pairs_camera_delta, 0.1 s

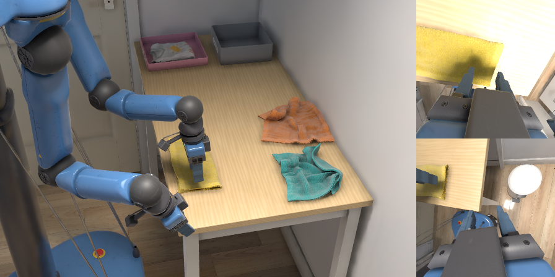R -65 218 1406, 33 45 83, 49 67 -56, 50. L -34 98 1605, 7 79 61, 21 58 -79, 50. Base. Camera 1093, 0 -80 -60

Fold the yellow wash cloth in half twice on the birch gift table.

R: position x=+0 y=+0 z=+0 | L: position x=-1 y=+2 z=+3 rotation rx=+0.0 ry=+0.4 rz=+0.3 | base forward=+0 left=+0 turn_left=+0.0
